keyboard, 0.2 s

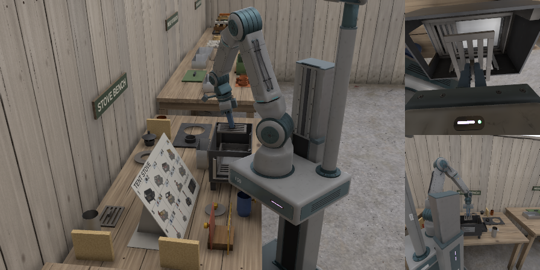R 118 702 1574, 25 97 -3, 12 0 99, 8. Base. Camera 1625, -1 43 90, 100 2 0

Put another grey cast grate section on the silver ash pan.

> d6 f26 s4 e1 x8
